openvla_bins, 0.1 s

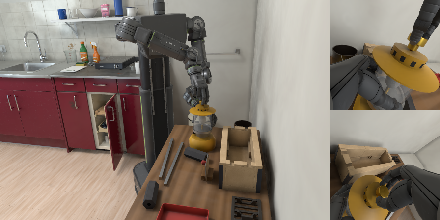R 162 -42 1156, 4 92 38, 27 35 -90, 24, tips 13 25 104, 22 61 106, 5 62 105, -8 33 50, -18 33 45. L 172 53 1198, -29 75 -59, -93 -8 35, 74, tips 13 4 105, 18 -84 106, 4 -82 105, -10 -79 102, -23 -79 90. Base. Camera 624, -5 -93 -37

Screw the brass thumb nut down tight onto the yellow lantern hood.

127 129 128 126 92 114 80 128 128 128 128 128 128 128 128 128 128 128 128 128 128 128 128 128 128 128 128 128 188 128 128 128 128 128 128 128 128 128 128 128 128 128 128 128 128 128 128
